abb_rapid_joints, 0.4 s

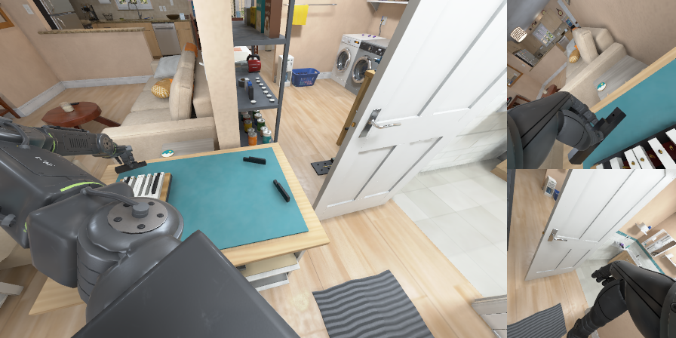R joints 162 31 -135 76 -54 76 -151, 517 -217 1413, 0 0 -100, 100 0 0, 81, tips 13 -10 103, 18 89 104, 3 90 105, -11 90 102, -24 88 86. L joints 59 112 -109 68 117 -16 10, 150 805 922, 0 0 -100, -47 -88 0, 6, tips 13 -28 105, 18 -47 106, 3 -46 105, -11 -44 102, -23 -41 92. Torso joints 762. Base. Head 42 46. Camera 111 56 1434, 52 46 -72, 67 -74 0
T_ROB_R: MoveAbsJ [161.6,30.6,-135.0,76.0,-54.3,75.7,-151.2], vmax, fine, tool0;
T_ROB_R: g_MoveTo 80.6;
T_ROB_R: Set_thumb [12.6,-10.4,103.3];
T_ROB_R: Set_index [17.7,89.0,104.3];
T_ROB_R: Set_middle [3.3,89.6,105.3];
T_ROB_R: Set_ring [-10.5,89.9,102.2];
T_ROB_R: Set_little [-23.7,87.8,85.8];
T_ROB_L: MoveAbsJ [58.6,112.3,-108.7,67.8,117.3,-16.3,10.3], vmax, fine, tool0;
T_ROB_L: g_MoveTo 6.2;
T_ROB_L: Set_thumb [13.4,-27.7,104.6];
T_ROB_L: Set_index [18.0,-47.1,105.8];
T_ROB_L: Set_middle [2.6,-45.9,105.4];
T_ROB_L: Set_ring [-10.7,-44.4,102.2];
T_ROB_L: Set_little [-23.4,-41.4,92.0];
Set_torso [762.2];
Set_base [0.0,0.0,0.0];
Set_head [41.9,46.0];

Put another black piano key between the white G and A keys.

T_ROB_R: MoveAbsJ [161.7,30.7,-135.0,76.2,-54.3,75.6,-151.1], vmax, fine, tool0;
T_ROB_L: MoveAbsJ [21.7,114.9,-87.9,82.7,73.6,-16.4,88.7], vmax, fine, tool0;
T_ROB_L: g_MoveTo 0.0;
T_ROB_L: Set_thumb [13.7,-41.5,100.1];
T_ROB_L: Set_index [17.3,-38.6,102.8];
T_ROB_L: Set_middle [3.1,-41.8,103.6];
T_ROB_L: Set_ring [-10.4,-42.6,101.5];
T_ROB_L: Set_little [-23.3,-42.0,92.0];
Set_base [-0.1,0.0,0.0];
